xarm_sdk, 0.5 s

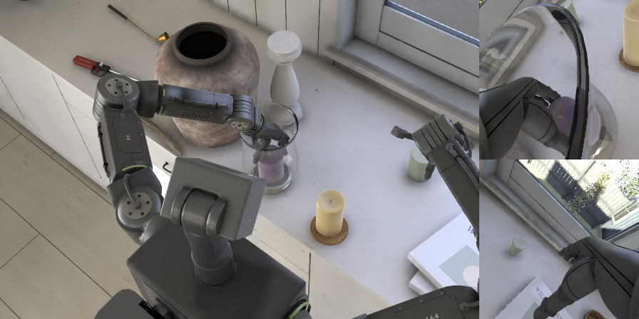R 560 -153 1172, 0 0 -100, 100 0 0, 81, tips 13 -10 103, 18 89 104, 3 90 105, -11 90 102, -24 88 86. L 496 256 919, -19 1 -98, -92 34 18, 74, tips 13 4 105, 17 -82 106, 3 -83 105, -11 -83 102, -23 -82 89. Camera -208 -370 2200, 40 43 -81, 65 -76 -8
right.set_servo_cartesian([559.9, -153.1, 1171.8, -179.9, 0.1, 90.0])
right.set_gripper_position(850)
right.move_thumb(12.5, -10.4, 103.3)
right.move_index(17.8, 89.0, 104.3)
right.move_middle(3.3, 89.6, 105.3)
right.move_ring(-10.6, 89.9, 102.2)
right.move_little(-23.7, 87.8, 85.8)
left.set_servo_cartesian([496.3, 256.0, 919.2, 169.6, -2.9, -109.8])
left.set_gripper_position(783)
left.move_thumb(12.8, 4.4, 104.5)
left.move_index(17.3, -82.0, 106.4)
left.move_middle(3.4, -82.9, 105.5)
left.move_ring(-11.0, -83.1, 102.3)
left.move_little(-23.1, -82.1, 88.9)

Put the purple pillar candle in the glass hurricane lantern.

right.set_servo_cartesian([559.5, -153.0, 1172.0, -180.0, 0.0, 90.0])
left.set_servo_cartesian([490.8, 256.8, 997.1, 169.7, -2.9, -109.9])
left.set_gripper_position(779)
left.move_thumb(12.7, 4.4, 104.5)
left.move_index(17.3, -84.7, 104.9)
left.move_middle(3.4, -83.6, 105.5)
left.move_ring(-10.9, -83.3, 102.3)
left.move_little(-23.2, -82.3, 88.6)
